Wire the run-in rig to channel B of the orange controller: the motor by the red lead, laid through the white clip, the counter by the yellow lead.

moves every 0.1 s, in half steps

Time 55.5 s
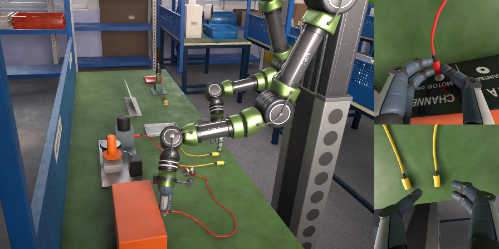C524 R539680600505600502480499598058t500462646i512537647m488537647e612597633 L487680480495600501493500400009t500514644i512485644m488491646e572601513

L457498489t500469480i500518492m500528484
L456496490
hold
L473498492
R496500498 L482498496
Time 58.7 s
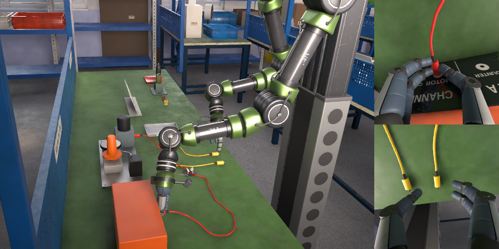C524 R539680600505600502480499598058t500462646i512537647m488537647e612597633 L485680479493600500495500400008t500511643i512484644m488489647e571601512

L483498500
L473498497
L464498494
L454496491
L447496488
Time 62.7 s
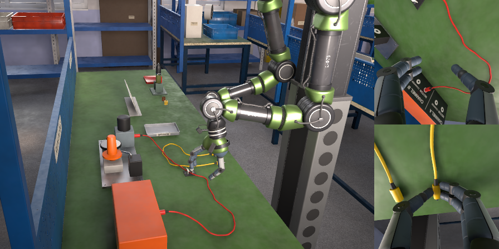C524 R538690601505600501480500598009t500487645i512514646m488513647e609599631 L519663517465593508585535461059t500538646i512463646m488463647e609606518

R502486499500494500500t500535477i500473486m500470484 L535506588510404510500
R502472499503484500500t500533478 L535506588510404503500
R500454503507466503500t500532479i500472486 L535506588513404494500
R497440507511446505500 L533506587514402485500
R487436519515426507500i500472485m500469483 L530506587514402475500
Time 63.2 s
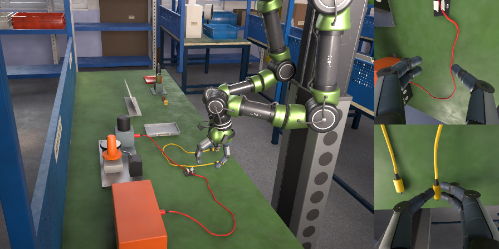C524 R537684601503600505462496593008t500489644i512514646m488513647e609599633 L525664533466593491591535521059t500538646i512463646m488463647e613606516

R476438535516414508500 L528506588511402467500
R463446551517410510500 L528508588510402466500
R458452562515412511500 L527506589508402467500
R462464557513426511500 L528506588511402475500
R471472545510444507500 L530506587512402482500
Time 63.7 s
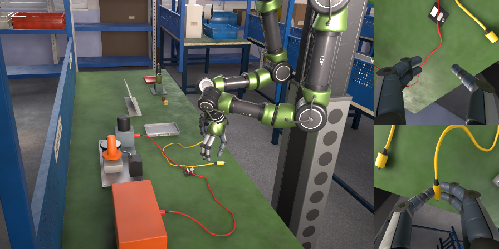C524 R530674611490599513420484558008t500489644i512514646m488513647e605601632 L531665549494598483565517575059t500538646i512463646m488463647e605606517

R484484529506466505500 L531506586512402489500
L531508586513402494500
R499496506 L533508584514402495500
L533510584515406497500
L531520581514418500500
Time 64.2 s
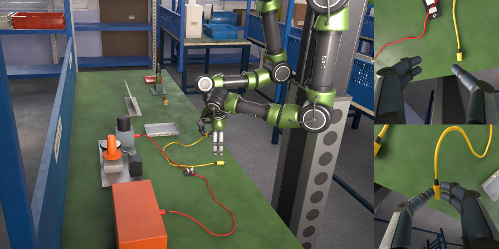C524 R529673613487598514415482549008t500489644i512514646m488513647e604601631 L537667565507599491508508599059t500538646i512463646m488463647e609606515

L531532578514436500500
L529546572514458502500
L526556565514476502500
L522554551
Rt500531481 L517544537
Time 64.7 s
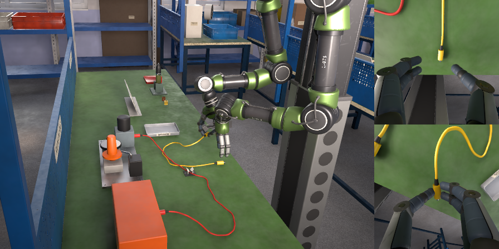C524 R529673613487598514415482549008t500489644i512514646m488513647e604601631 L542676578507600500484501599059t500538646i512463646m488463647e611606512

L511526522
hold
hold
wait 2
L498506501
L496512501501498502500
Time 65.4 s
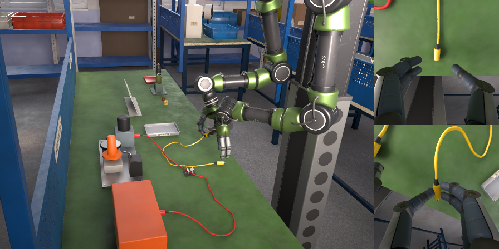C524 R529673613487598514415482549008t500489644i512514646m488513647e604601631 L543678580507600501484500599059t500538646i512463646m488463647e610606512

L494524502500494503500
L493532500500492503500
L491532501500490503500
L494528502500492503500
hold
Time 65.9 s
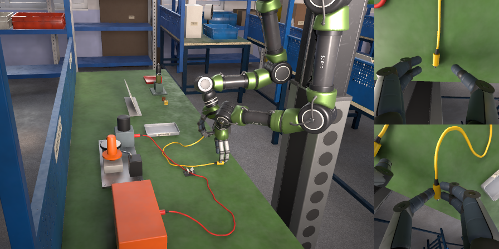C524 R529673613487598514415482549008t500489644i512514646m488513647e604601631 L542683581506600501480500598059t500538646i512463646m488463647e609606513

hold
hold
hold
L500502497t500496500i500504500m500504500
L500506497t500495500i500505500m500505500
L499514496500502500500t500495500m500505500
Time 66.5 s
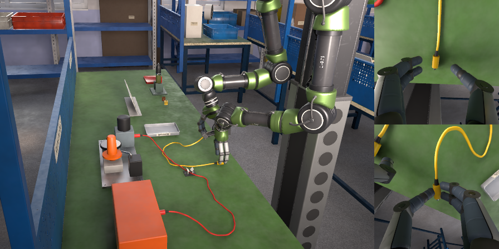C524 R529673613487598514415482549008t500489644i512514646m488513647e604601631 L541685581505600501478500598054t500536646i512465646m488465647e609606513

L499522496t500495500i500505500m500505500
Ri500471484m500468482 L499528496t500495500i500505500m500506500
L500530497t500495500i500505500
L500526497t500495500i500505500m500506500
L502520499t500495500i500505500m500506500
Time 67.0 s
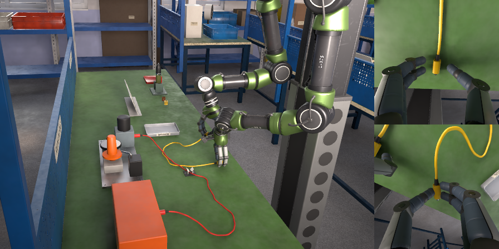C524 R529673613487598514415482549008t500489644i512514646m488513647e604601631 L541690580505600501479500598040t500529646i512472646m488472647e608606514

Lt500495500i500505500m500506500
L500506500t500495500m500506500
R500500500 Lt500495500m500506500
Lt500495500m500506500
Lt500495500m500506500
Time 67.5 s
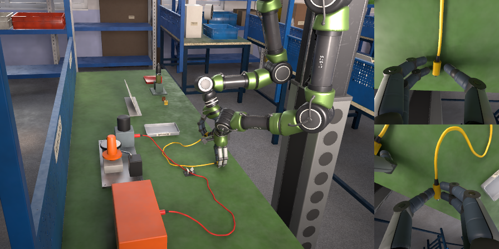C524 R529673613487598514415482549008t500489644i512514646m488513647e604601631 L541690580505600501479500598029t500523646i512473646m488481647e607606514

Rt500530482 Lt500495500i500505501m500506500
L502506499t500494500m500506500
Lt500494500i500500501m500506500
Lt500494500i500499500m500506500
Lt500499500i500501500m500502500
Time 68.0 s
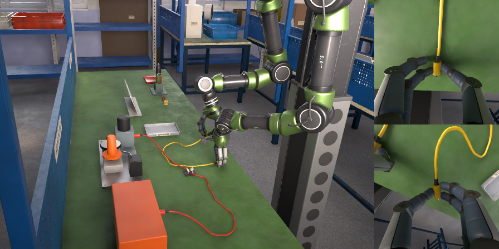C524 R529673613487598514415482549008t500489644i512514646m488513647e604601631 L541690580505600501479500598019t500516646i512474647m488487648e607606514

Lt500487494i500512497m500511495
Lt500475486i500524492m500522489
Lt500466478i500531488m500529483
L502502499t500470481i500521491m500530483
L503496500m500532483
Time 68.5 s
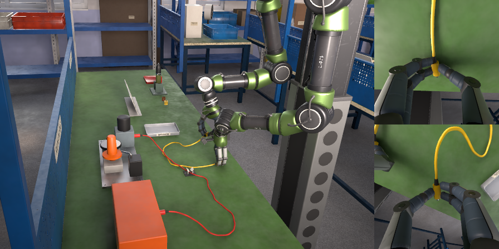C524 R528673613487598514415482549008t500489644i512514646m488513647e604601631 L541691580505600501479500598007t500510643i512485644m488488646e607606514

L504490499500502500500t500472483
L514480500500504500500i500519492m500532482
L528470497500506500500t500476487i500515494m500529485
R500496500 L544464496500510500500t500481491i500511496m500525488
R499492498500498500500 L553456492500514500500
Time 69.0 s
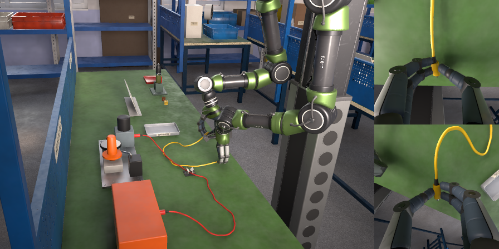C524 R528673613487598514415482549008t500489644i512514646m488513647e604601631 L544687580505600501482500598008t500511643i512484644m488488647e610606512

R494480499502496503500 L547438486497518500500
R490466497505494507500 L534416478492522499500
R487454495506490513500 L516392471489526498500
R484444494510488517500 L504376465487530499500t500479489i500513495m500526486
R482440496511486522500 L497366461487530502500t500476487i500516493m500529484
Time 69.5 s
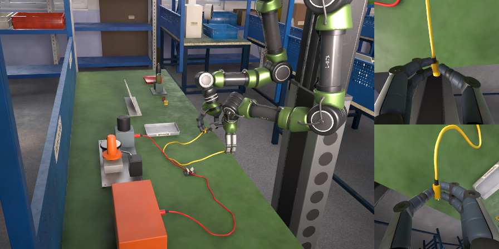C524 R526667613481597516414476544008t500489644i512514646m488513647e605601633 L550671576505600496496504600008t500511643i512484644m488488647e615605508

R480438497511486522500 L494362457486530508500t500473484i500519492m500531482
R479436495511486522500 L493360456486530512500t500472483i500520491m500532481
R481436494511488522500 L494360457486532515500
R481436494511486522500 L492364454484534516500
R479438495509484523500 L490370448480536517500
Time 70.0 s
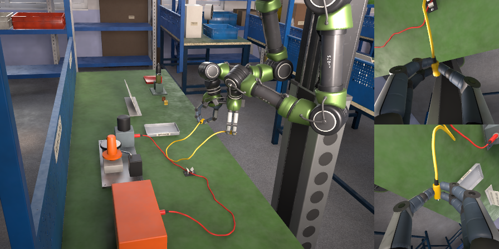C524 R522655612466592520415461535008t500489644i512514646m488513647e606599637 L548645568496599488516513598007t500511643i512485644m488488647e616605508

R476440497507476524500 L484390433475546520500
R470442499507466524500t500529483i500470483m500468481 L480414413470556524500
R464444501506452523500 L475440393469568532500
R458446503505440521500 L472460375467576540500
R455446502503432518500 L470470364469582546500
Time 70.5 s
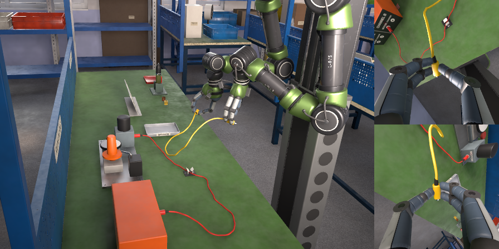C524 R515644612449585513416447512008t500488644i512513646m488513646e608598640 L543628551472593477545534582007t500511643i512485644m488488647e619604508

R452448505502428516500 L469476360470584548500
R452450505502428516500 L466480362467586540500t500473484m500533480
R450454506499426516500 L462486367464586533500
R451464503498426511500 L454500376463590524500
R447476501499424508500 L444514387464592516500
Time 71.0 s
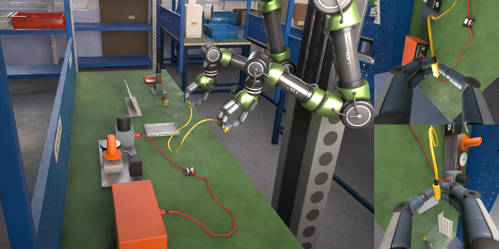C524 R506634612441579486425439474008t500488644i512513646m488513646e608600632 L536624525438577486568562540007t500511643i512485644m488488647e638599511

R448492495500424503500 L437528395464594508500
R447506491504424499500 L433536398462596502500
R449512487515424497500 L429542401458596493500
R451516483525424497500 L430546405456594482500
R453520479534428496500 L430560419459588473500
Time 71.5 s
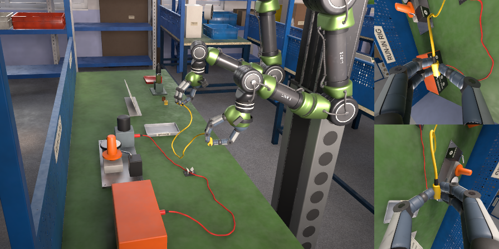C524 R496635610454580463447441439008t500488644i512513646m488513646e595604627 L523630507436576508573565478007t500511643i512485644m488488647e626603524

R457528474540432494500 L432578435464584464500
R463540462539438489500 L434600459470578458500t500474485
R469554453536444484500 L437614474472574454500
R477568443535450480500 L439624487471570456500
R480576438537454479500 L441630493472570461500
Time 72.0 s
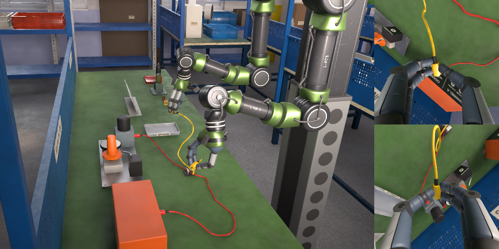C524 R489643603475592468475463411008t500488644i512513646m488513646e580606627 L511649498465592518562537431007t500511643i512485644m488488647e602606518

R484582436544456479500 L442630495475570469500
R487582433549456482500 L442628495479570473500
R487582430548454485500 L440614491479560481500
R487582430543454489500 L434596490478548486500
R487580433530454494500 L430570488476530490500t500474486i500520490m500534479
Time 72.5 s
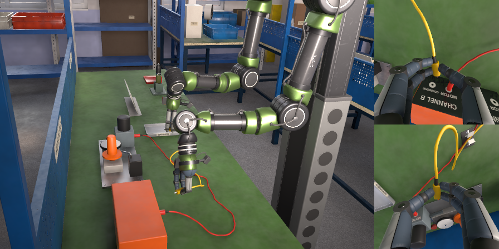C524 R486659591493600493501493400008t500488644i512513646m488513646e565606620 L499673497490599513532515406007t500511643i512485644m488488647e585605516

R489576439518456497500 L429548487475516493500
R491562453506464501500 L439530490478506496500
R494546465501472502500 L453516492480502497500
R498528480 L472508495
L486502498t500478490i500516493m500530482
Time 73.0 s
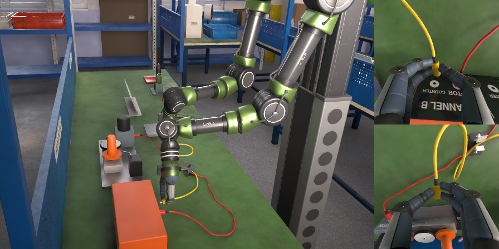C524 R484671582495600499524501403008t500488644i512513646m488513646e561605616 L488680494494600500525501403007t500511643i512485644m488488647e570601517

Lt500483493i500512495m500527485
hold
Lm500526486
hold
hold
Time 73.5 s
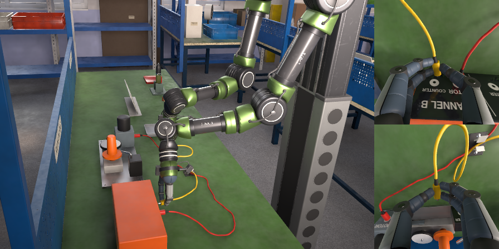C524 R484672581495600499525500403008t500488644i512513646m488513646e561605616 L488680494494600499525500403008t500513645i512486644m488489646e569601517

R501498502499498498500 L500498500500504500500
L500498500500508500500
L497498500500516500500
R503498500500500500500 L496498498500524500500
L493498497500528503500
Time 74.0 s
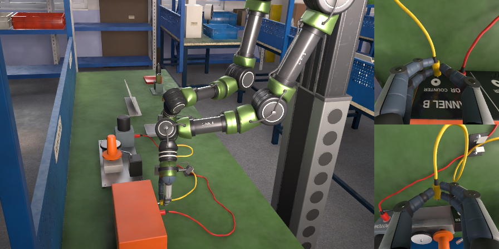C524 R484672581495600499526500403008t500488644i512513646m488513646e561605616 L487680494495600499517500401008t500513645i512486644m488489646e570601517

L490498497500532503500
L488498496500530503500
L482498496500526500500
L477498495500518500500
L470498492
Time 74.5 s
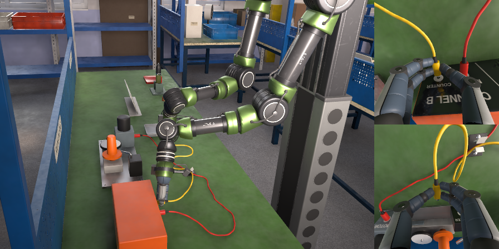C524 R484672581495600499525500403008t500488644i512513646m488513646e561605616 L484680493494600500500500400008t500513645i512486644m488490646e571601516

Rt500529484m500468481 L470498492
L470496492
L473496493t500477488i500513494m500527484
R500500500 L477496495t500474486i500516493m500530482
L486496498t500468479i500519492m500528485
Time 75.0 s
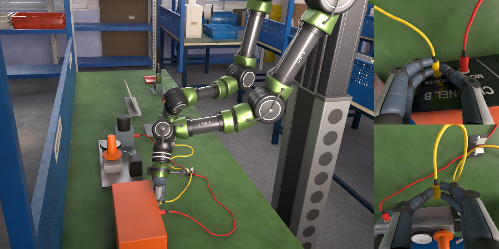C524 R485671581495600499525500403008t500488645i512513646m488512646e561605616 L481680492495600500499500400008t500512644i512485644m488489646e566599516

L494498499
L500498500
L504498502t500470480m500529484
L505498504
hold
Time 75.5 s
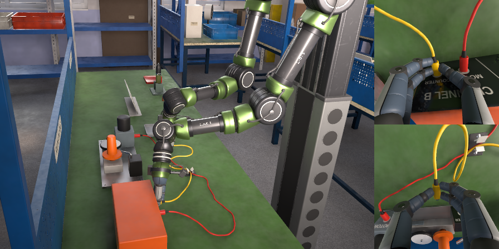C524 R484672581495600499525500403008t500488645i512513646m488512646e560605615 L481680492494600500499500400007t500511643i512485644m488489647e568600516

hold
hold
Lt500477487i500515494m500523489
L502496503t500492496i500505498m500508497
L502488503t500501500i500499500m500499500
R502500499 L505480504t500502500i500498500m500498500
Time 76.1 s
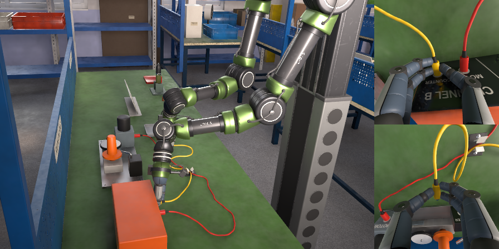C524 R484672581495600499525500403008t500488645i512513646m488512646e561605616 L481680493494600500499500400010t500513644i512485644m488488647e568600516

R500504486 L512464504t500502500i500497500m500497500
R497508468498498501500 L521448505t500503500i500495501m500496500
R494516436498496501500 L541436510t500514501i500486502m500484500
R487524409498494501500 L562428515t500522501i500477502m500477499
R476532397 L588428521t500528502i500471502m500472500
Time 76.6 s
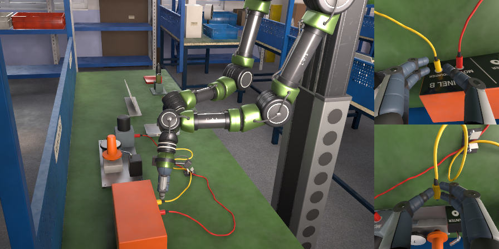C524 R483674574495600498527500404008t500488645i512513646m488512646e557604612 L486671494493600500499500400034t500525645i512473646m488475647e575603517

R464534401500496500500 L607432519t500522501i500479501
R448532424 L610438503i500490500
R437528446 L599444481i500499500
R441522469498498501500 L574454462
R451514483 L549466458i500501500
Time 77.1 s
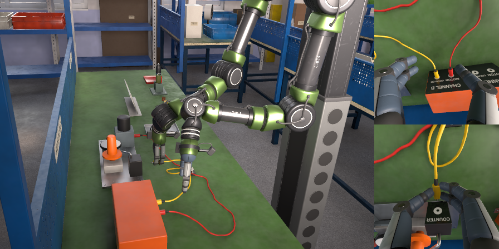C524 R474680559495600499529500404008t500488645i512513646m488512646e543597598 L504659493493600500499500400075t500546646i512454647m488455647e594606518

R471508494 L526480467
hold
R496500501
hold
hold
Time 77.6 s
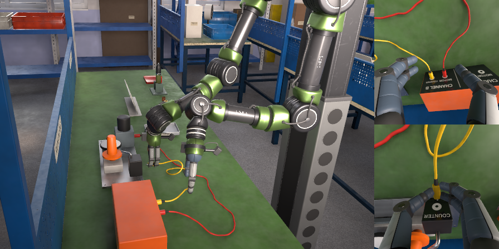C524 R470681558495600498529500404008t500488645i512513646m488512646e539595595 L507657489494600500499500400075t500546646i512455647m488455647e597606518

hold
R498498501500502500500
R493500500
R484500499500504500500
R478500496501504502500
R471498494
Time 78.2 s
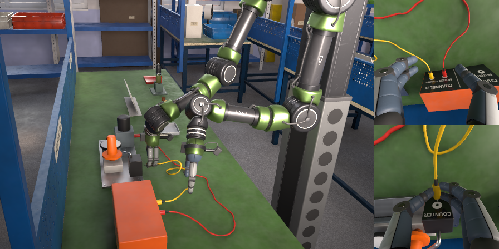C524 R468682558495600498528500404008t500488645i512513646m488512646e537593594 L507657489494600500499500400075t500546646i512455647m488455647e597606518

R465498493
R465498493
R465498493
R460496492t500534478i500474486m500471485
R461498491
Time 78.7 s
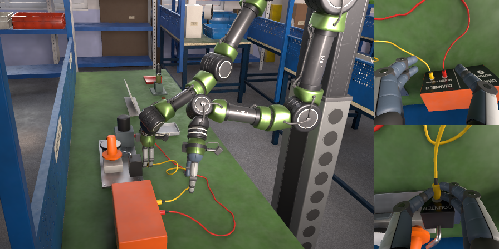C524 R464681557495600499527501404008t500488645i512513646m488512646e530588589 L508656489493600500499500400075t500546646i512455647m488455647e597606518

R467498492
R473498493
R481500494
R490500497
R496500498
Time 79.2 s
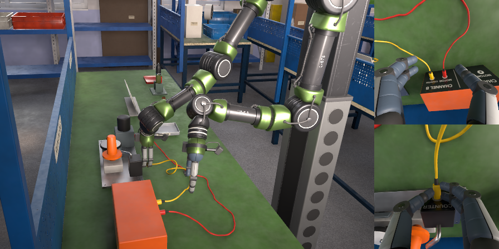C524 R463681557495600499528501404008t500488644i512514646m488513646e530588589 L508656489493600500499500400075t500546646i512455647m488455647e597606518

R502500499
R502500499498504501500
hold
hold
hold
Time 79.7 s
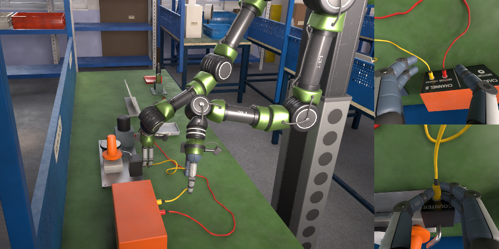C524 R464681557494600499527501404008t500488644i512513646m488513646e532590591 L507657489494600500499500400075t500546646i512455647m488455647e596606518

hold
hold
R501498502500500500500
hold
hold
hold
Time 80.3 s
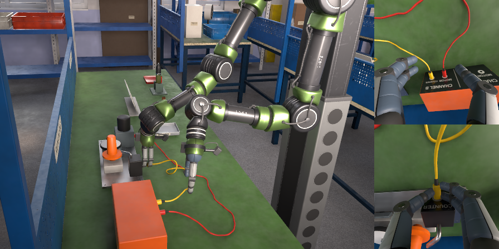C524 R464681557494600499527501404008t500488644i512514646m488513646e532590591 L507657489494600500499500400075t500546646i512455647m488455647e597606518

R501498502500500500500
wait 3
Rt500531480i500474487m500472485
Rt500516492i500487495m500486494
R500500500497502500500t500499500i500500501m500500501
Rt500498500i500502500m500501500
R499500498t500498500i500503500m500503500
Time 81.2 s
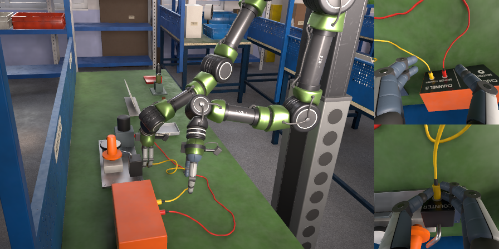C524 R464681557494600499527500404011t500486645i512515647m488514647e532590591 L507657489494600500499500400075t500546646i512455647m488455647e597606518

Rt500497499i500504499m500504499
Rt500491500i500509500m500511500
Rt500480500i500517500m500521500
Rt500475501i500523500m500533499
Rt500476500i500523500m500538497
